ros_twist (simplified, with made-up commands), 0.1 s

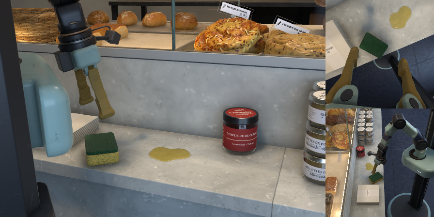R 244 -192 121, -1 -19 -98, -99 -13 3, 100. Camera -483 -36 362, 87 -36 -33, -39 -92 -2

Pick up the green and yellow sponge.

twist: {linear: {x: 0.063, y: 0.031, z: -0.115}, angular: {x: -0.07, y: 0.02, z: -0.78}}
gripper: {position: 0.100}
